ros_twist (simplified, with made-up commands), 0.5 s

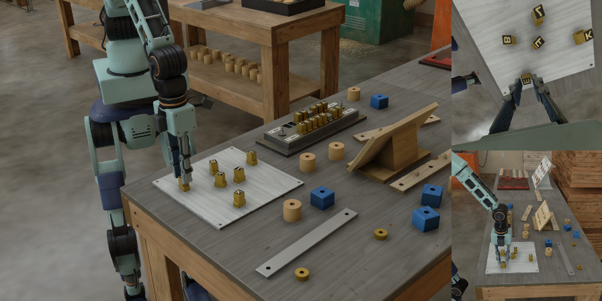R 517 30 51, 1 0 -100, 96 28 1, 27. Base. Camera 1637 -174 704, -85 24 -47, 31 95 -7

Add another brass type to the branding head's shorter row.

twist: {linear: {x: 0.000, y: 0.000, z: -0.015}, angular: {x: 0.00, y: 0.00, z: 0.00}}
gripper: {position: 0.027}
cmd_vel: {linear: {x: 0.000, y: 0.000}, angular: {z: 0.000}}
